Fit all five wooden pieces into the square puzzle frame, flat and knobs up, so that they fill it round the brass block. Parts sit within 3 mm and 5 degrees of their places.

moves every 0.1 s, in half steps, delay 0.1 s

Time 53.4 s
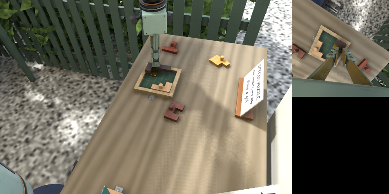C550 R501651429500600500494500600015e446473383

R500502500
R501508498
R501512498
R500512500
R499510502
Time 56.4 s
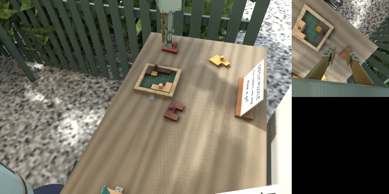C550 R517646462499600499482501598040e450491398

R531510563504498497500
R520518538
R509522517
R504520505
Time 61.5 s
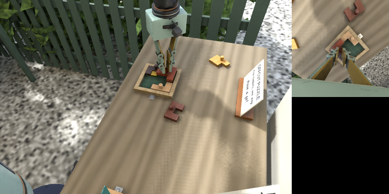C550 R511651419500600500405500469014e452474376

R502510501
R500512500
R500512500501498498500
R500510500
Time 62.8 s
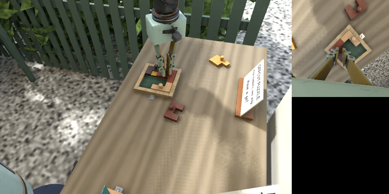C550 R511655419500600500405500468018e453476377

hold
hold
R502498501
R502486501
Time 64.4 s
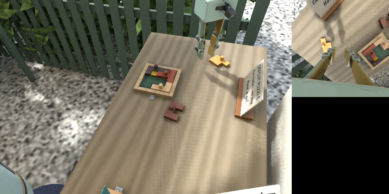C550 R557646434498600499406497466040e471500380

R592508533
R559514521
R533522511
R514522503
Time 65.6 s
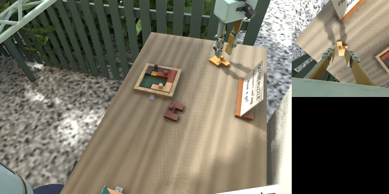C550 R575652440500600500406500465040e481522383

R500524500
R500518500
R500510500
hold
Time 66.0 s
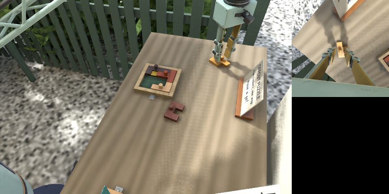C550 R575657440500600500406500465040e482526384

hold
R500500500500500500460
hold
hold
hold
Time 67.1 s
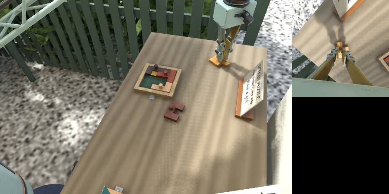C550 R575657440500600500406500465014e482526384

R480450491500522500500
R463442484500538500500
R445446476499556502500
R431458471498572503500
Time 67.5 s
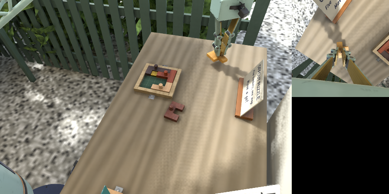C550 R569647438502600501401502486014e478514381

R424480467498578503500
R424492467498578503500
R423500469500580504500
R425500470499580506500
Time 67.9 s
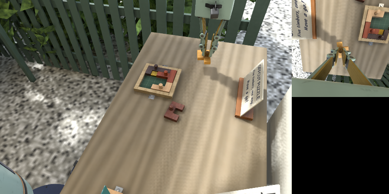C550 R553643431502600501410502543014e469495378

R423498469499578506500
R425500470497578505500
R424500467498580503500
R424500467498578503500
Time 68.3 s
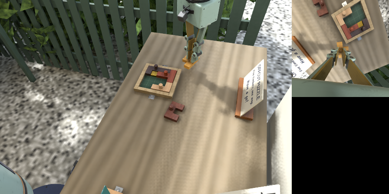C550 R536643424502600501451500587014e461483375

R424500467500578504500
R426500468500578504500
R426498468500578504500
R423498469498576503500
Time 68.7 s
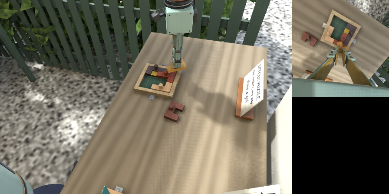C550 R520643417502600501508499600014e453473372

R420500467497572505500
R429506472498554503500
R443514475498534503500
R465524485500516504500
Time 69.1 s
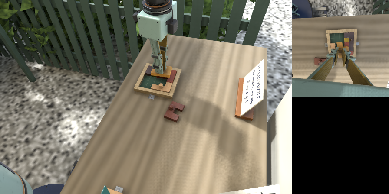C550 R504644410502600501553498585014e446465369

R486532492500506504500
R497532498
R498524499
R500512500
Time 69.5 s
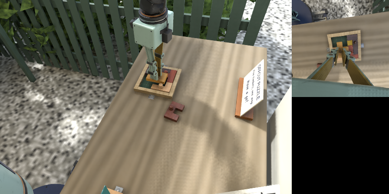C550 R501650409499600500557500582014e447467371

hold
R500500500
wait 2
R500502500
hold
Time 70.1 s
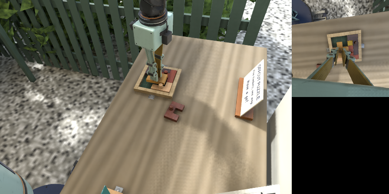C550 R501651409500600500557500582014e448467371

R500506500
R500510500
R502512501
R500512500
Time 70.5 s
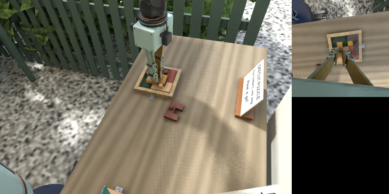C550 R501653409500600500557500582014e449469372

R501510498
R503510499
R503508499
R503506499
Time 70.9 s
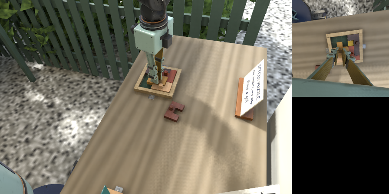C550 R501655409500600500557500582014e450470372

hold
R500502500
hold
hold
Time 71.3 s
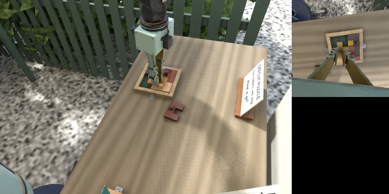C550 R501655408500600500557500582014e450470373

R500502500500500500525
hold
hold
hold
hold
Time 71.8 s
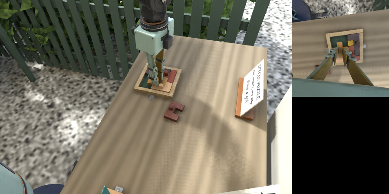C550 R501656408500600500557500582028e450471373

hold
R500494500
R500482500
R500470496500496500500
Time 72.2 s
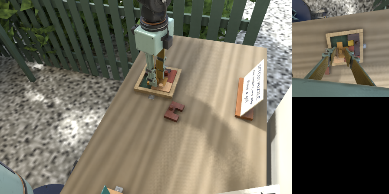C550 R501655409500600500557500582040e450470373

R504460489500492500500
R511464472500480500500
R520478443500464500500
R530492416499452502500
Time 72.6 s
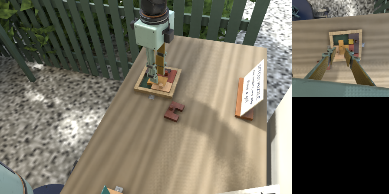C550 R502648406500600500550499586040e447465368

R538498398499448502500
R539500396498456499500
R534502405498472499500
R525506427498486499500
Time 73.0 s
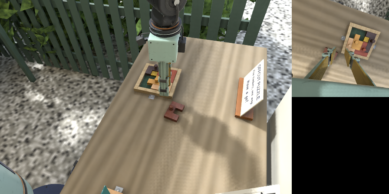C550 R511647383500600501514499599040e454463352

R515516456
R506520481
R503518495
R500514500
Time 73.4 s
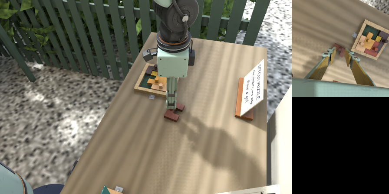C550 R513649374500600502510498599040e457464349

hold
hold
hold
hold
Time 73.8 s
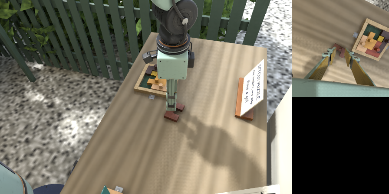C550 R513651374500600501511499599040e458465350

R500510500
R500520500
R502526501
R500524500
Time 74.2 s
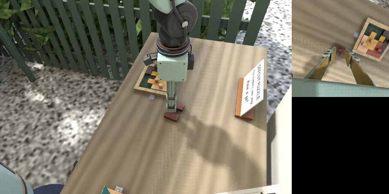C550 R514654374500600500511500599040e459467350

R500518500
R500510500
hold
hold
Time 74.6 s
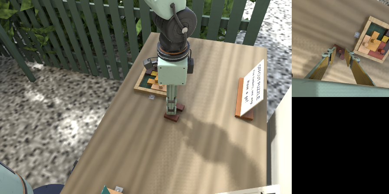C550 R514657374500600500511500599040e461469351

hold
R500500500500500500460
hold
hold
hold
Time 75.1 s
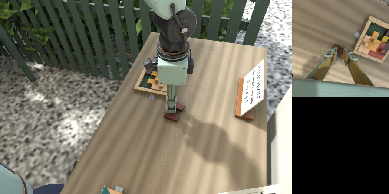C550 R514657374500600500511500599015e461469351

hold
hold
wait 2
R500486500
R499470502
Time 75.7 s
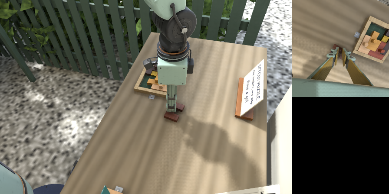C550 R514657374500600500511500599015e461469351

R492452510500498500500
R485444524499496502500
R470448545499492502500
R458462568499490502500
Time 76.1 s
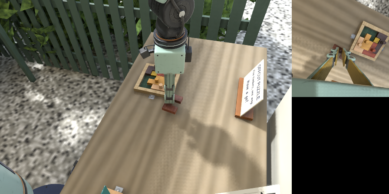C550 R511646378500600501509499600015e455463350

R446482585499488502500
R441494591499486502500
R440500592502486501500
R441502591503490502500
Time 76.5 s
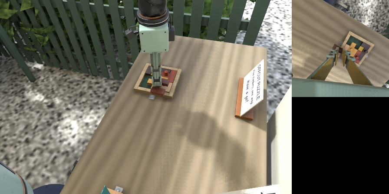C550 R500643396501600499499501600015e445460361

R449506579503494502500
R461516563
R474526538
R488532518
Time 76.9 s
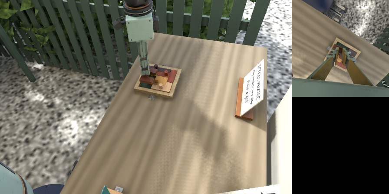C550 R490645412501600498495502600015e439461372

R497530505503500502500
R500524500
R501514498
hold
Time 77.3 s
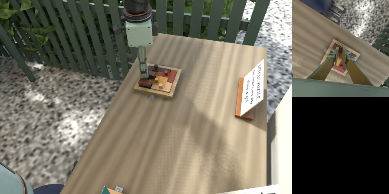C550 R489651413500600500495500600015e442465375

hold
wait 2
R500502500
R500506500
R500510500
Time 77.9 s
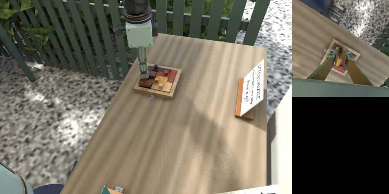C550 R489651413500600500495500600015e442465375

R500512500
R500512500
R500510500
R500510500
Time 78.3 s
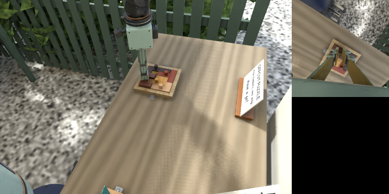C550 R489653413500600500495500600015e443466376

R500508500
R500506500
R500504500
R500502500
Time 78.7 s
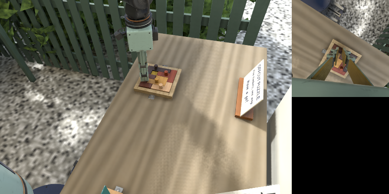C550 R489655413500600500495500600015e444468377

hold
hold
R500500500500500500525
hold
hold
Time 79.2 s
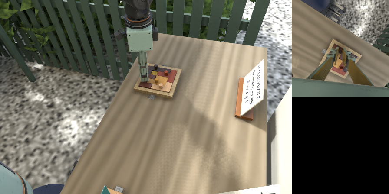C550 R489655413500600500495500600023e444468377

hold
hold
hold
R500492500
R500480500
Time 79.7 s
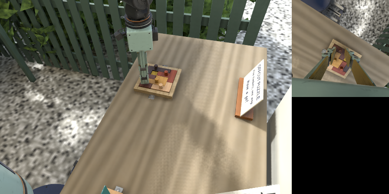C550 R489655413500600500495500600040e444468377

R500452500
R500422500
R498398499500500500540
R500392500500500500540
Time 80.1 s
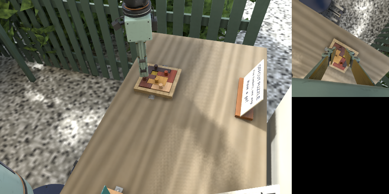C550 R489642413500600500495500600040e439461373

R500408500499500502540
R500436500498500503540
R502466501498500503536
hold
